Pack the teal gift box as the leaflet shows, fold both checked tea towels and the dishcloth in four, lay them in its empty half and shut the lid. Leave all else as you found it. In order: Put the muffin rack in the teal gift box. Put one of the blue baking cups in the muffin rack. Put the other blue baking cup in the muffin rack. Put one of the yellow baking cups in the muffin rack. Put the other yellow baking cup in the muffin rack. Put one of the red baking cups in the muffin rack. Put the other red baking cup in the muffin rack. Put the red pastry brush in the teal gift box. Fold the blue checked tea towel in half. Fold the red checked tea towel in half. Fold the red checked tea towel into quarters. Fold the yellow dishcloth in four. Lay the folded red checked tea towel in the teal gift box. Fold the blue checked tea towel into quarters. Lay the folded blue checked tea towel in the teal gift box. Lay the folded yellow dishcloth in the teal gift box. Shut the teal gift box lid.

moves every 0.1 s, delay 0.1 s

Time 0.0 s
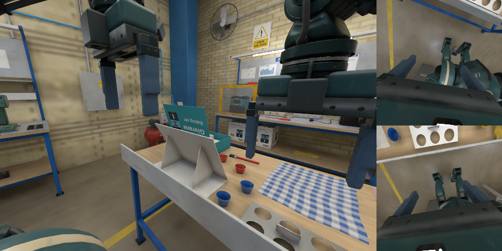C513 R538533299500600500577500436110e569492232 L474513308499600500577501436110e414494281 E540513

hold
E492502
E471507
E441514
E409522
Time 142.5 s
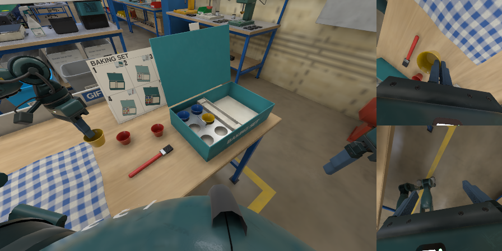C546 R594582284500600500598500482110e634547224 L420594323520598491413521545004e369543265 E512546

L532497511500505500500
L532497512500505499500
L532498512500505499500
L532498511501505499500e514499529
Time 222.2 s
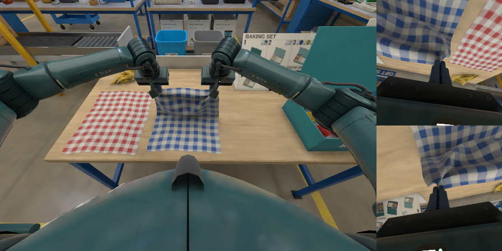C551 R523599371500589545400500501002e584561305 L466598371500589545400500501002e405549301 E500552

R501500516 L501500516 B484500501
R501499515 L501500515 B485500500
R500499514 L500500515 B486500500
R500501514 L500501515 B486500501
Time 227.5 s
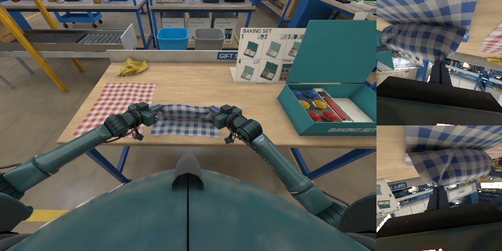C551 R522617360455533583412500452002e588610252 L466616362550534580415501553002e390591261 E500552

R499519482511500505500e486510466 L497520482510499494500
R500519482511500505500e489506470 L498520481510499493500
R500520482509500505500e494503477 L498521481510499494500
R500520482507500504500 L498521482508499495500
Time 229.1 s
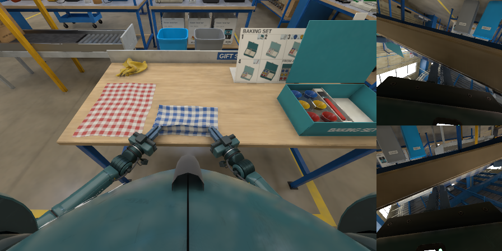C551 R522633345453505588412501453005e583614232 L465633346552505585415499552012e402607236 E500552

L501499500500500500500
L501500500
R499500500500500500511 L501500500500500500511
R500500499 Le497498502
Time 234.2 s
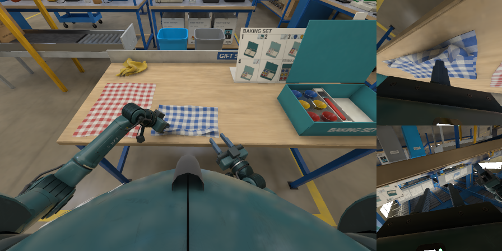C551 R526630331453505588412500453043e590609220 L474636351539582542427500568000e410603267 E500552

L500505500
L500505500
L500504500
L500504500
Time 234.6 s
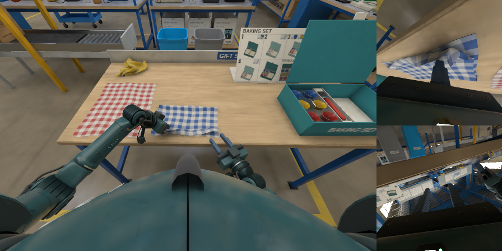C551 R526630331453505588412500453043e590609220 L474638351539582542427500568000e410603267 E500552

L500504500
L500500500
hold
hold
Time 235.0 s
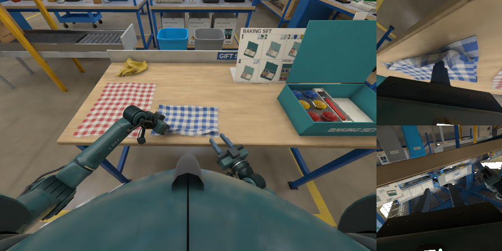C551 R526630331453505588412500453043e590609220 L474639351539582542427500568000e410603267 E500552

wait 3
L500500499
L499498498
L497497495500499500500
L495497491
L494499487
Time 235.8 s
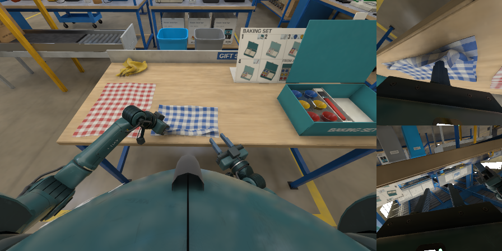C551 R526630331453505588412500453043e590609220 L473638350539582542427500568000e409603266 E500552

L494500485
L494500485
L496499487
L497500491
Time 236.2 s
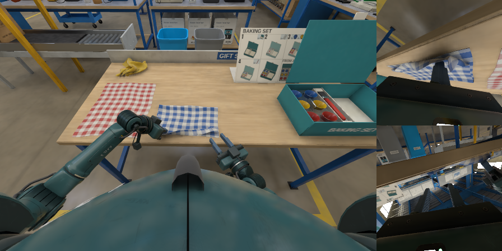C551 R526630331453505588412500453043e590609220 L471638344539582542426500568000e405603261 E500552

L501500495
L505500499
L510500500
L514500501
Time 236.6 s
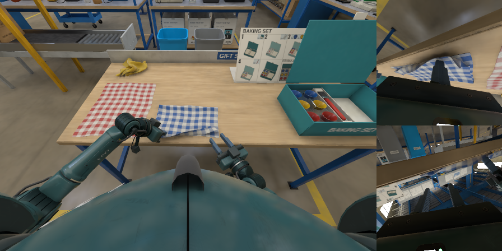C551 R526630331453505588412500453043e590609220 L472637342539582542426500568000e405604260 E500552

L517501500
L517501500
L516500501
L516499501
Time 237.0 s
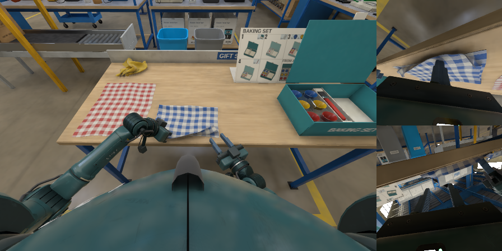C551 R526630331453505588412500453043e590609220 L478638342539582542426500568000e409605262 E500552

L515500500
L514500500
L513500501
L514500501
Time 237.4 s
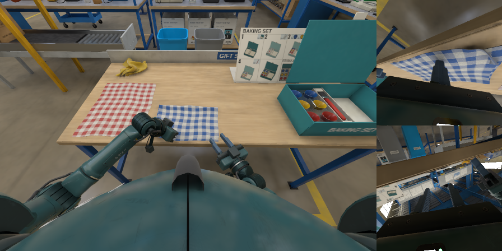C551 R526630331453505588412500453043e590609220 L484638342539582543426500568000e414606264 E500552

L514500501
L514500502
L514500502
L513500501
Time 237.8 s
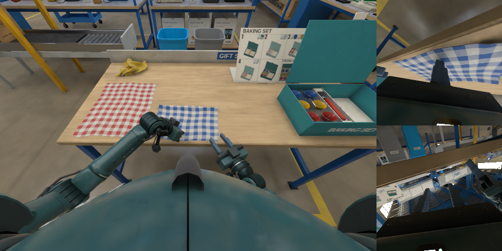C551 R526630331453505588412500453043e590609220 L491638343539582542426500568000e419607267 E500552

L510500501
L507500501
L504500501
hold
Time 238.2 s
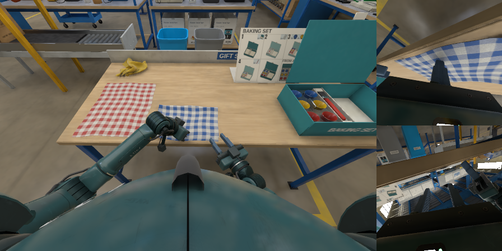C551 R526630331453505588412500453043e590609220 L495638343539582542426500568000e422607268 E500552

hold
hold
R501497496499498497500 L500496500499500500510
R503493492497496493500 L500491500
R504490488496494489500 L500486500
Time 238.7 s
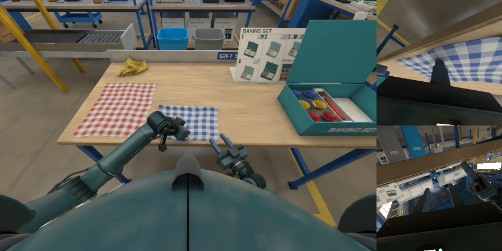C551 R527629330451508587413503451043e591608218 L496636344539582542426500568006e422607269 E500552

R504488485495493487503 L500484499500500500505
R504487484494492486500 L500483500
R503487484494492485500 L500484500500500500505
R503488484495492485500 L500488500
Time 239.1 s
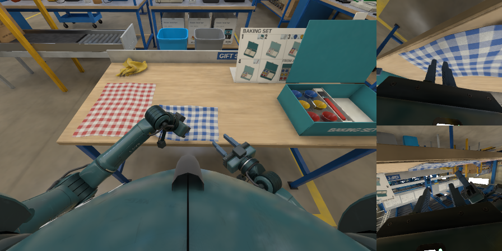C551 R529624324446522581419513442046e593606214 L496630343539582542426500568015e422606270 E500552

R503488484495493486500 L500491500
R503489485494493486500 L500494500498498501500
R502490486494492486500 L499495500497496502503e508500503
R502492488494492486503 L500496500496496502500
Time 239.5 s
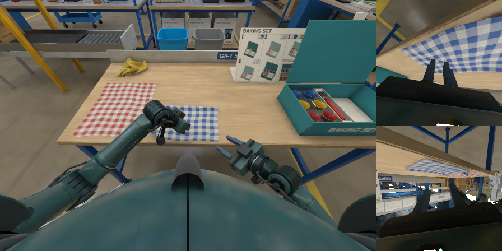C551 R530619317444543571433526431046e598602213 L495626343537583541425501566023e423605273 E500552

R502493489494492486500 L500497500496496502500
R501494490494492485500 L500497500496495502500
R501496492495492485500 L501497500496495502504
R502499494495492486500 L501497500496496502500
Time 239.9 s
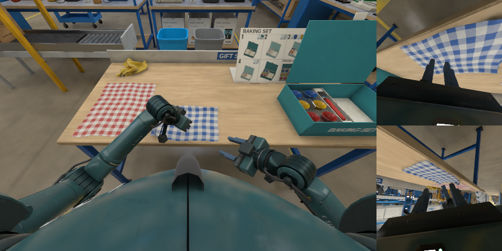C551 R531616312447559561446533422049e603601219 L495625343533586539421502561023e426605274 E500552

R501500496495491487500 L501497500496496501500e502494510
R500501497497489489500 L501498500496495501500
R499501498499486491500 L501498501496495502503e502492511
R498501498500485492500 L502497500495496502500
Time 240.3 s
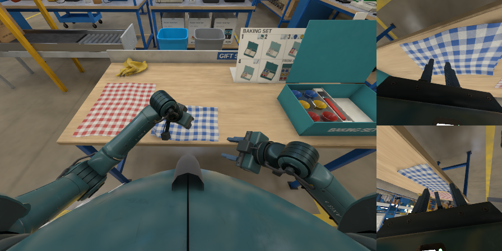C551 R532616310452573549468537413049e608598233 L496623343527589535416504554030e428602279 E500552

R498501498500485492500 L501497501496496502500e503492512
R497501498500484492500 L502498501496496502500e502492511
R496501498501484492500 L502498500496495502503e503491511
R496501498501485492500 L503497500496495502500
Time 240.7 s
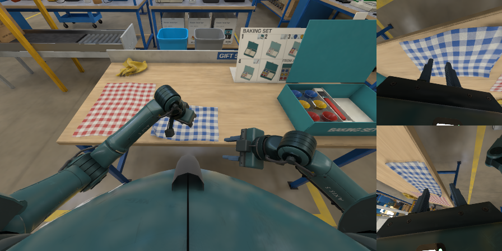C551 R530616309451578538494540409049e611595242 L497622344522592531413505549033e429598284 E500552

R496501498500485492500 L503498501496496502500e505492510
R495501498500485492500 L504498501496496501500
R494501498500485492500 L503498501496495502503e504491510
R494501498500485492500 L503498501496495502500
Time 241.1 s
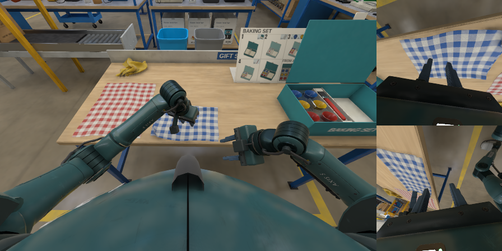C551 R529616308453583529517541410049e611594249 L498621344519594528410505543033e431596287 E500552

R493501498500485492500 L503498501496496502500e505490510
R493501499500485492500 L504498501495496501500
R492501499501484492500 L504498502496496501504e506490509
R492501498501485492500 L504499501496496502500e505490509
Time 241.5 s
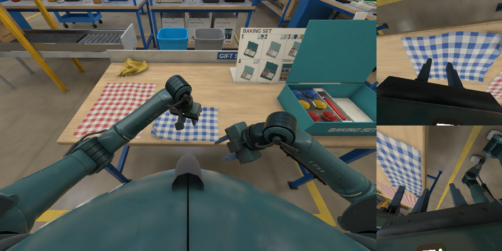C551 R525617308459589518545537419049e607594261 L499620345514597522407506535040e434591292 E500552

R492501498500485492500 L505499501496495502500e506490509
R491501499500485492500 L505499502496495502500e508490509
R490501499500485492500 L505499502496496502503e508490508
R490501498500485492500 L505499502496496502500e508490507
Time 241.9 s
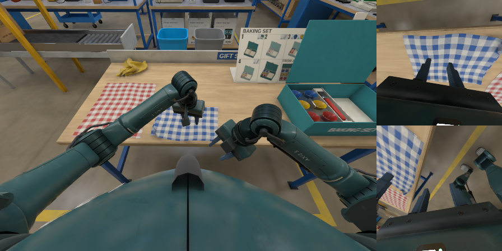C551 R522617307466593511564532430049e602594268 L501620345510598518404505529040e436588295 E500552

R490501499500485492500 L505499501496495502500e508490507
R489501499501485492500 L505499501496495502500e508490507
R489501499501485492500e485493524 L505499502496496501503e509491507
R488501499500485492500e487487526 L506499502496496501500e511492505
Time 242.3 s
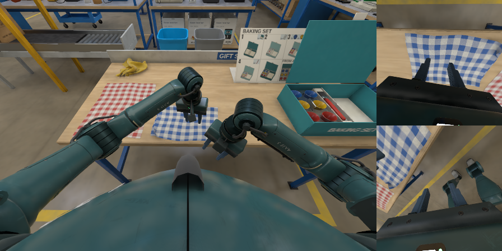C551 R517618306477597504584522450049e594592280 L503620346506599511402503521046e441582299 E500552

R488501499500485492500e487484527 L506499503496495502500
R487502499500485492500e486483526 L506500502496495502500
R487502499501485492500e483483525 L507500502496496502503
R486501500501485492500e482482524 L507499502496496501500
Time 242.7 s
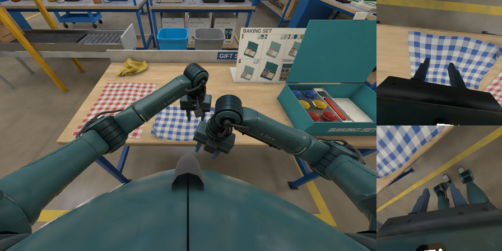C551 R512619306489599501595511471049e587585291 L506619347502600505401502514049e447579300 E500552

R487501500500485492500e481481523 L506500502496495501500
R489500500500488494500e484484518 L505500502497496501500
R492500500500492496500e489490511 L504500501498498501500
Re494495505
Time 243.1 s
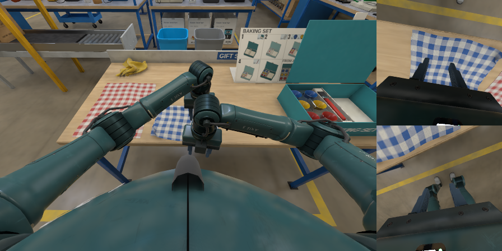C551 R507619306499600500599501489049e581579298 L509619348501600500400501508049e451578301 E500552

hold
L500500500
hold
B501500500
B507496500
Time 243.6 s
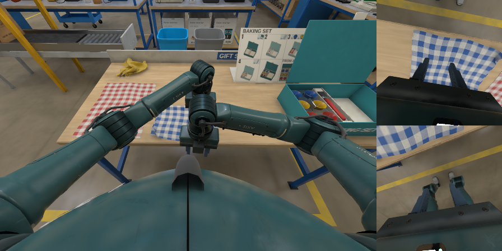C551 R506619306500600500600500492049e580578299 L509619348500600500400500508049e451577301 E500552

B519489500
B532481500
B542475499
R500501501 B548471499
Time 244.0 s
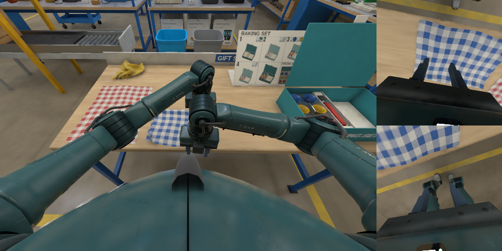C551 R506619306500600500600500492049e580578299 L509619348501600500400501508049e452577301 E500552

B549471499
B544474499
B537478500
B526484500
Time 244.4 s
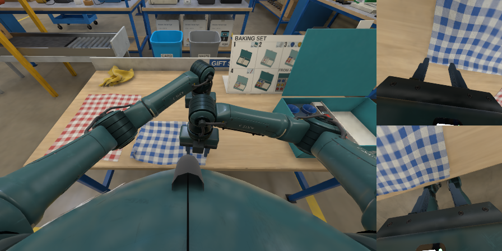C551 R506619306500600500600500492049e578578296 L509619348500600499400500508049e450577299 E500552

B513492500
hold
hold
hold
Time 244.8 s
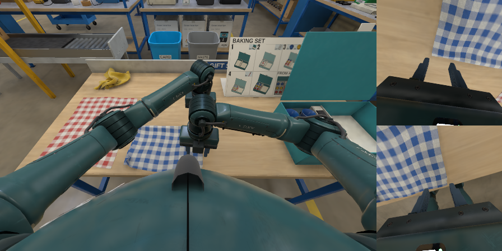C551 R506619306500600500600500492049e580578299 L509619348500600500400500508049e452577301 E500552

hold
hold
hold
R499505501 L499505499
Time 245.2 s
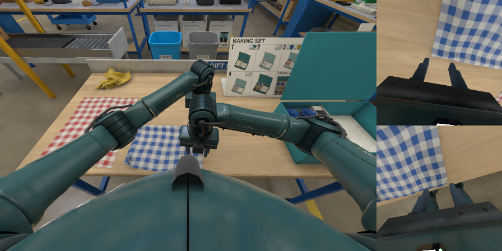C551 R506619306500600500600500492049e580578299 L509619348500600500400500508049e452577301 E500552

R498511502e500497502 L498511498
R497517502e500495503 L497517498
R497520502e500499500 L496519498
R498522501500499500500 L497521498500499500500
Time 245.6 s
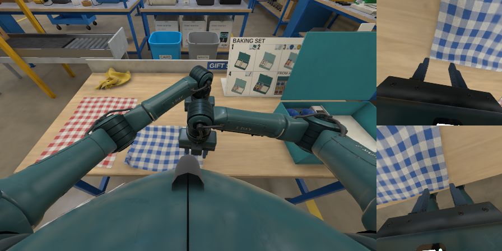C551 R505625306500600500600500492049e579577300 L508625347500600500400500508049e451579300 E500552

R499522501 L499522499
R499522501 L499522499
R500521500 L500521499
R500517499 L500517500
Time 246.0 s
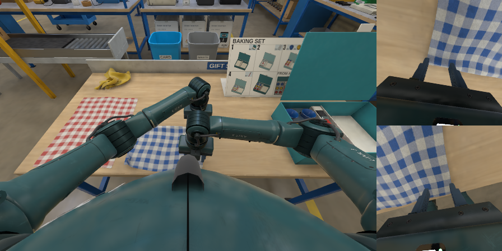C551 R505636307500600500600500493049e579581297 L507636347500600500400500507049e450583298 E500552

R500512500 L501511500
L500506500
hold
hold
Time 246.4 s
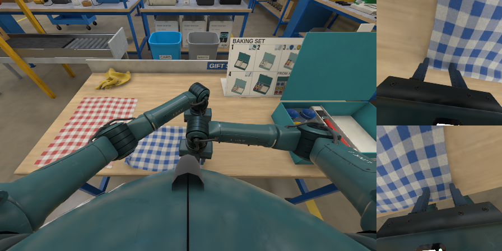C551 R505639307500600500600500493049e579582297 L508639347500600500400500507049e451584297 E500552

R500500501
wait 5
R500501500 L499501500
R500502500 L499502500
R500503499 L500503499
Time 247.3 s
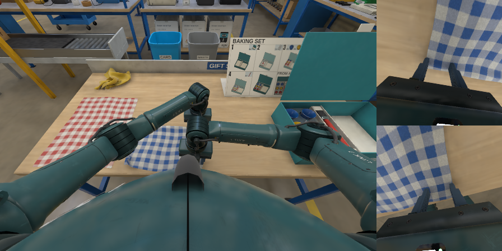C551 R505639307500600500600500493049e579582297 L507639347500600500400500507049e451584297 E500552

R500504500 L501504499
R500504500 L501504500
R500503500 L500504500
R499503500500500500494 L499504500500500500495
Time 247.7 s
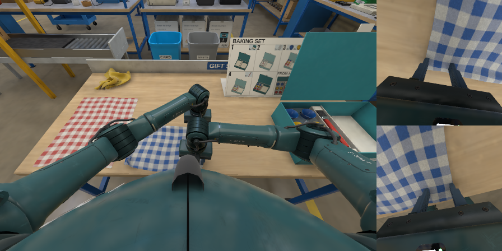C551 R505641307500600500600500493049e579583297 L507640347500600500400500507049e451584297 E500552

R498504500 L498504500
R498505500500500500495 L497504501500500500490
R497504500 L496504501
R497504500499500500494 L496504500500500500494
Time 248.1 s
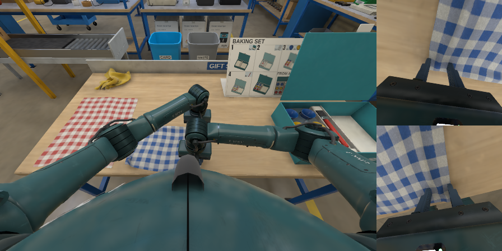C551 R504641307500600501600500493039e578583297 L507640347500600500400500507039e451585297 E500552

R497503500 L495504500
R497503500500500501495 L496504500499500500495
R497503500 L495504501
R497503500500500500494 L495504501500499500494
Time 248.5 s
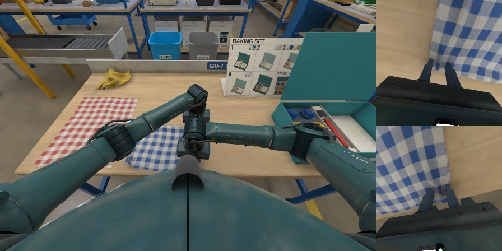C551 R503641307500600500600500493030e577583297 L506640347501600500400501508029e449585297 E500552

R496504500 L495504501
R496503500499500500494 L495505500499500501495
R497503500 L495504500499500501500
R497504500500500501495 L495504500500500500494
